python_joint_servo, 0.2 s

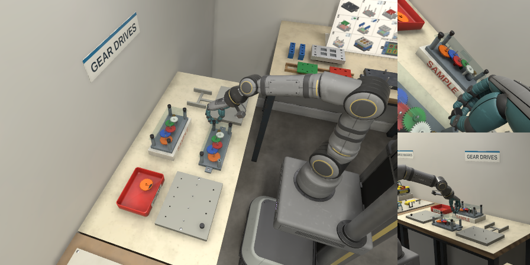R joints 27 -6 12 118 22 31 -30, 472 -60 99, 4 1 -100, 100 1 4, 6, tips 12 29 104, 20 49 106, 5 46 105. Torso joints 386. Base. Camera 317 586 791, 21 -62 -75, -95 -31 -1
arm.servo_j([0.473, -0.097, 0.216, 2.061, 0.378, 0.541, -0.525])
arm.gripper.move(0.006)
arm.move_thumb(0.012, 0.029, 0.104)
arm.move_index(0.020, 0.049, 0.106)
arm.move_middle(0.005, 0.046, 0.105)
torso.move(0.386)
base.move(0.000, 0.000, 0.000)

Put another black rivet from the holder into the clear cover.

arm.servo_j([0.493, -0.033, 0.162, 2.029, 0.445, 0.531, -0.656])
arm.gripper.move(0.000)
arm.move_thumb(0.014, 0.045, 0.098)
arm.move_index(0.018, 0.040, 0.103)
arm.move_middle(0.005, 0.041, 0.102)
